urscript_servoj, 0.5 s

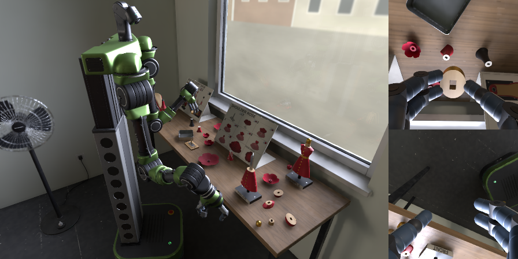R joints 51 2 120 24 -88 164, 388 -501 943, 7 15 -99, -91 42 0, 57, tips 0 -38 146, 12 36 146, -12 36 146. L joints 24 -6 136 -47 -109 -105, 361 438 989, 22 18 -96, -47 88 5, 27, tips 0 23 145, 12 -22 146, -12 -21 147. Torso joints 643. Base. Camera 287 -1177 1737, 4 87 -49, 100 -6 -2
servoj([0.8975, 0.0426, 2.0933, 0.4135, -1.5362, 2.8540]) # right
rq_move(140) # right
set_thumb([0.000, -0.038, 0.146]) # right
set_index([0.012, 0.036, 0.146]) # right
set_middle([-0.012, 0.036, 0.146]) # right
servoj([0.4142, -0.0989, 2.3664, -0.8262, -1.9002, -1.8254]) # left
rq_move(201) # left
set_thumb([0.000, 0.023, 0.145]) # left
set_index([0.012, -0.022, 0.146]) # left
set_middle([-0.012, -0.021, 0.147]) # left
set_torso([0.643])
set_base([0.000, 0.000, 0.0000])

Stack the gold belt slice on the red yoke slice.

servoj([0.8979, 0.0430, 2.0925, 0.4144, -1.5362, 2.8541]) # right
rq_move(139) # right
set_index([0.012, 0.037, 0.146]) # right
set_middle([-0.012, 0.036, 0.147]) # right
servoj([-0.0530, -0.0984, 2.4742, -0.8696, -1.9206, -1.8997]) # left
rq_move(230) # left
set_thumb([0.000, 0.008, 0.140]) # left
set_index([0.012, -0.011, 0.143]) # left
set_middle([-0.012, -0.009, 0.143]) # left
set_base([0.000, 0.000, 0.0003])
